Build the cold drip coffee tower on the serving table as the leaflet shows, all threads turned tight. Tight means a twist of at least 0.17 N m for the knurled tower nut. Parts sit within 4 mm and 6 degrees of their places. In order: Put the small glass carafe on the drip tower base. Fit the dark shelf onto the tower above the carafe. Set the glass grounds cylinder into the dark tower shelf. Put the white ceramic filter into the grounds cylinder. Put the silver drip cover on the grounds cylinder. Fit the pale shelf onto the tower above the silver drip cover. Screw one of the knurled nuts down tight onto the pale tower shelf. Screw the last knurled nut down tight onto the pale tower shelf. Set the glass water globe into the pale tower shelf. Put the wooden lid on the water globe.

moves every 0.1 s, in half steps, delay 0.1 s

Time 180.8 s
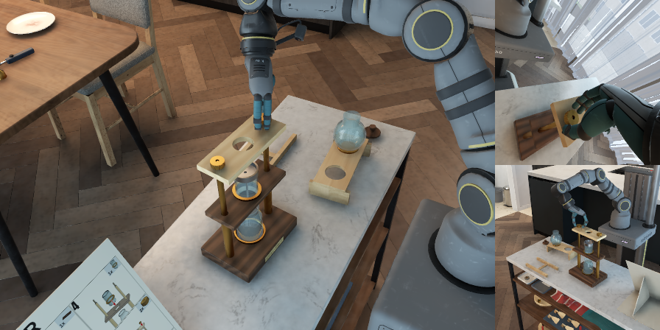C543 R501636427500600501490500400033t512517605i518562605m503562605e566587411

Rt500505500i500495500
Rt500505500i500495500m500495500
Rt500502500i500499500m501500500
Rt501506498i500497499m500499499
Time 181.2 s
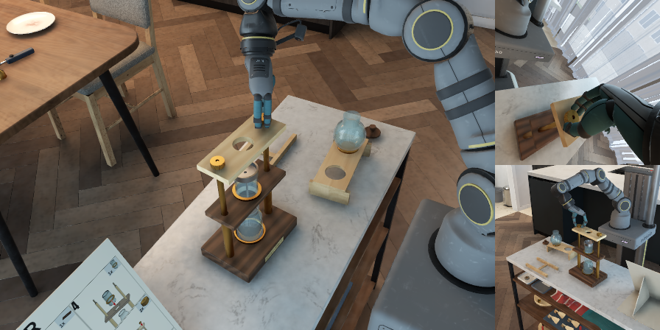C543 R501636427500600501490501400022t513521605i518555605m503555605e566587411

R500500498t501508497i499496498
Rt500505499i500499500
R500498498500510500500t500506499i500497500m500499500
R498498498500530500500t500507499
R498498498500562500500t501509498i500496499m500498500
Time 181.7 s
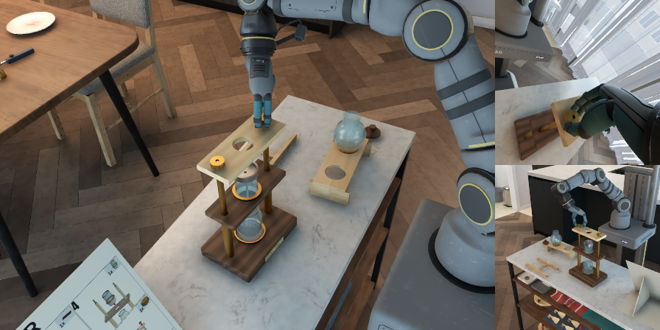C543 R501636427500600501488501401021t513522604i518554605m503555604e567586411

R498498498498596500500t501510498i499496499
R498498498498624500500t502511497i499495498m500498500
R500498498498640500500
R500498498500648500500
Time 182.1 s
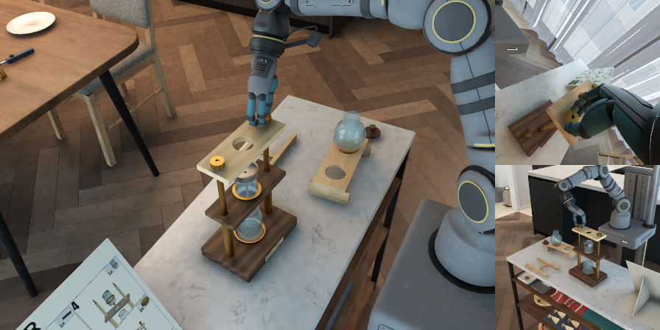C543 R500636428500600500443500418019t511522604i518553605m503553604e576577402

R500498498500650500500t503512497i500497499
R498498498500650500500
R500498500500650502500t505511498
R500496500500648502500i500496499
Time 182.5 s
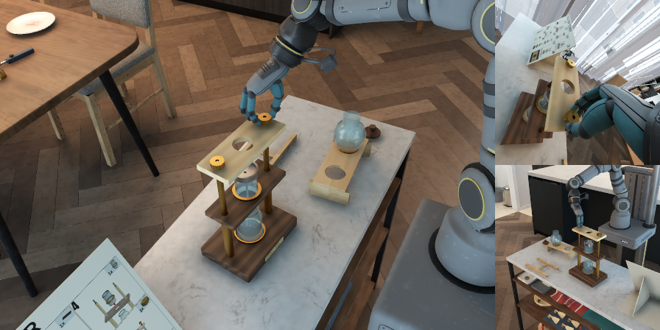C543 R500636428501600500401501483018t510522604i518553605m503553604e581569381

R500496500500644502500e510492395
R498496498503638503500e490502408
R496496499503634503500i500494498m500498499e467508413
R496496499502632502500t505510498i499492498m500496499
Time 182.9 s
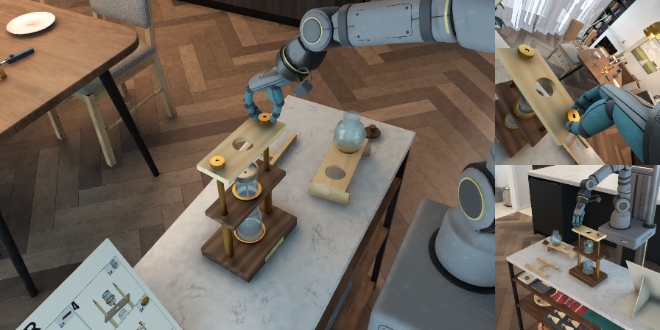C543 R501636428501600499413502549018t511524604i518555605m503554605e582568370

R496496501502636502500e405536404
R497498503502642500500
R498502502502648500500
R498504502502650500500
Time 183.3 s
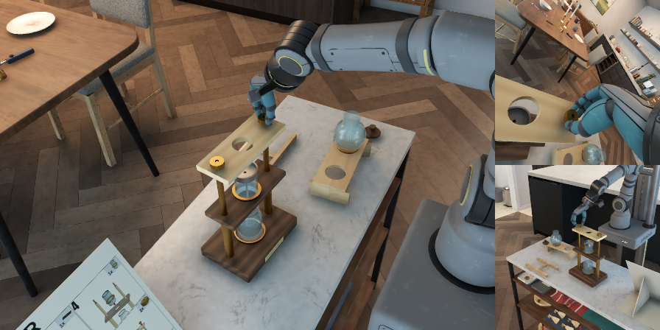C543 R501635428500600499476500597018t512524605i517555605m503553605e565575352

R498504500502650500500
R500504500500650500500
R500504500500650500500e377592556
R500504500500644498500e398576588
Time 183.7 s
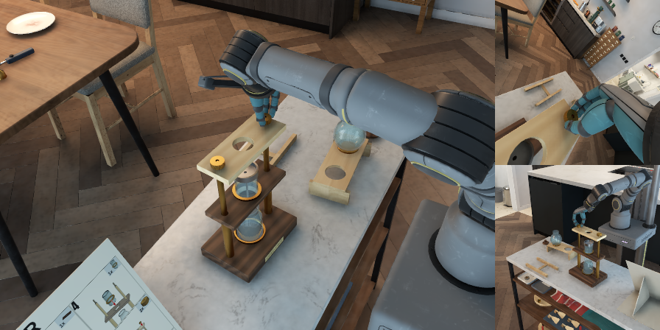C543 R501636428499600500553500585017t512524605i517555605m503553605e543590350

R500504500500608498500
R500502500498566498500
R500502500
hold
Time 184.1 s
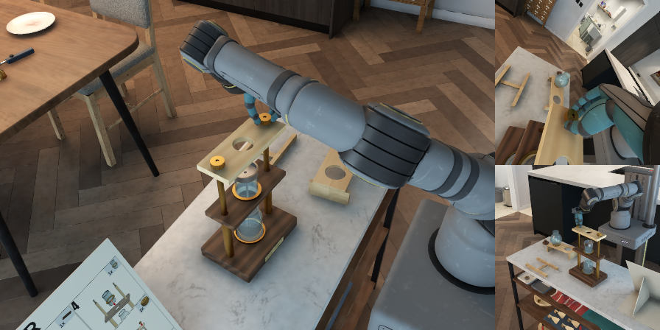C543 R501636428500600501590500544017t513524605i517555605m503552604e535596360

hold
hold
R500500502
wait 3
R500500502500498500500t501507498i500494498m500499499
R500500500500492500500t500502500i500499500m500499500
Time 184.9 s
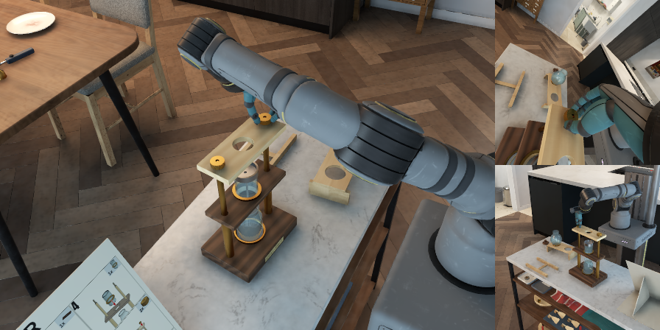C543 R501636428500600500591500541017t513524605i517555605m503552604e535596361

R500500500500478500500t500499500i500501500m500501500
R498498500500456500500t500499500i500502500m500502500
R498496500500422500500t500498500i500502500m500503500
R498492502500390500500t500497500i500502500m500503500
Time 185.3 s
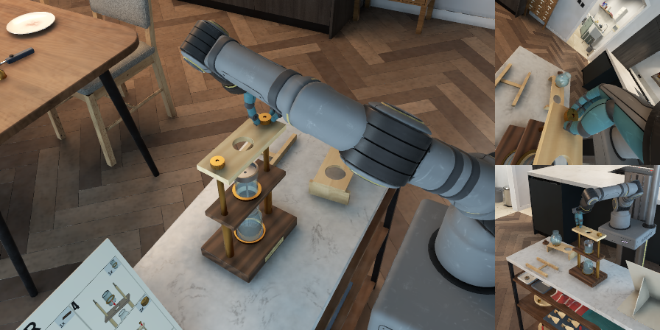C543 R500636428500600500582500558021t513522605i517558605m503554604e538594356

R498492500500366500500t500494500i500506500m500507501e608416443
R498492500502356500500i500506500m500508501e630404467
R498494500502352500500i500503500
R498498500502352500500m500502500
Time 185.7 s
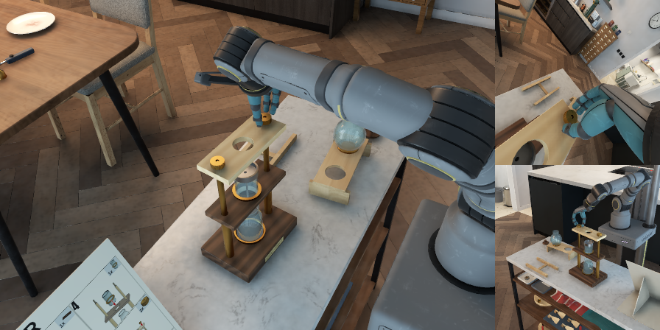C543 R500634427500600500532500595032t513517605i517563606m503561605e550584350

R498500500500350500500
R498504498500352500500
R498508498500358498500
R498512500502366498500
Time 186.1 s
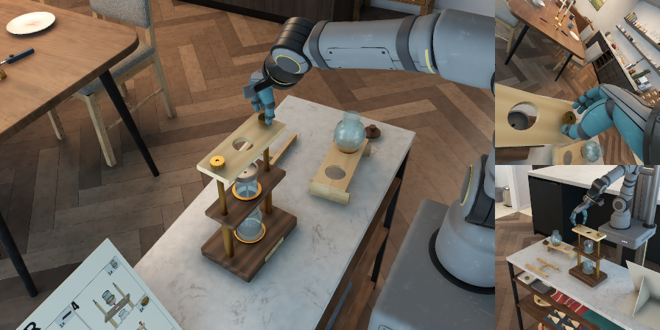C543 R500633427500600500446500584034t513517605i517562606m503562605e578568362

R500508502502372498500
R501504504502372500500
R501498504500370502500
R498498502500362502500
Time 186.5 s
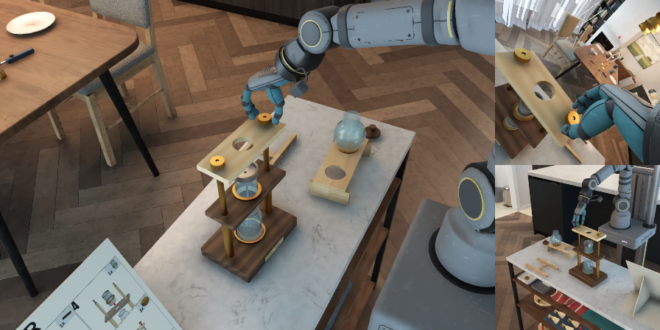C543 R500635427502600500408502539034t513517605i517562606m503562605e583567369

R498496502501356504500
R498498502500350502500
R500500502498350502500
R503502503498350502500e457562639
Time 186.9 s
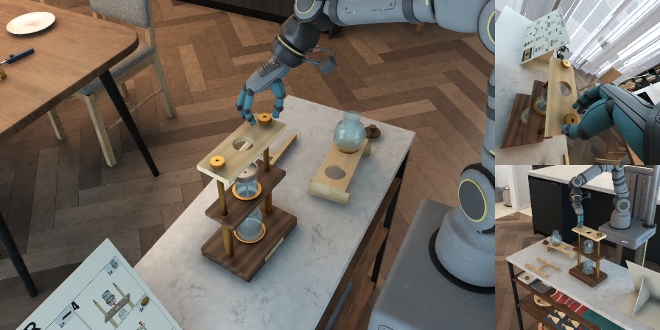C543 R500634427501600500411501454034t513517605i517562606m503562605e579571391

R503506503498350500500
R503508503500352500500
R503510503500368500500
R502508502500410500500
